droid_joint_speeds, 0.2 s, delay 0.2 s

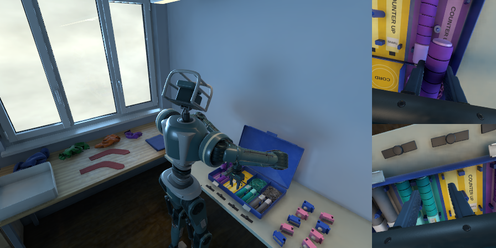R joints 80 43 -125 120 58 -59 89, 307 -176 104, 0 0 -100, 1 100 0, 47. L joints 78 9 -115 80 82 -62 75, 431 10 99, 0 0 -100, 1 100 0, 30. Torso joints 501. Base. Camera -563 -750 1064, 56 71 -44, 78 -62 -1

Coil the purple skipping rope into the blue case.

[-0.01, 0.00, 0.00, -0.01, 0.00, 0.00, 0.00, 0.57, -0.03, 0.12, -0.13, 0.43, -0.28, 0.07, 0.42, 1.00, 0.003, 0.000, 0.000, 0.00]
